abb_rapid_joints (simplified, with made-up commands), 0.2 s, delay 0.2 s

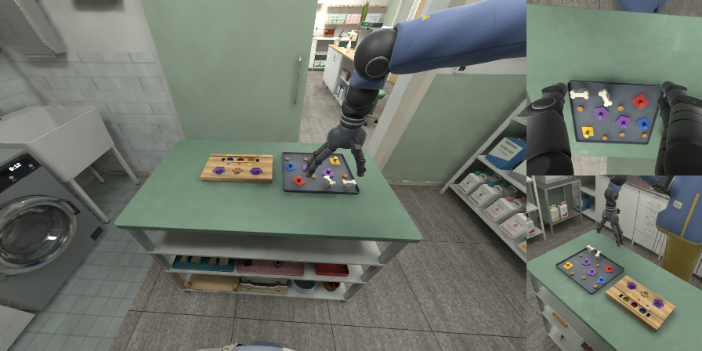R joints 130 41 -123 122 -70 22 76, 644 -224 153, 0 0 -100, 0 100 0, 152, tips 0 -92 177, 15 90 178, -15 90 178. Torso joints 609. Base. Camera 139 -1 572, 74 4 -67, 6 -100 0
MoveAbsJ [130.3,40.9,-123.3,122.1,-70.2,22.2,76.2], v10, fine, tool0;
g_MoveTo 152.3;
Set_thumb [0.0,-91.8,176.7];
Set_index [15.2,90.1,178.2];
Set_middle [-15.2,90.2,178.2];
Set_torso [609.5];
Set_base [0.0,0.0,0.0];

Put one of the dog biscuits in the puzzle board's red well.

MoveAbsJ [130.8,40.9,-123.2,122.0,-70.5,22.8,76.2], v10, fine, tool0;
Set_torso [593.7];
Set_base [0.1,0.0,0.0];
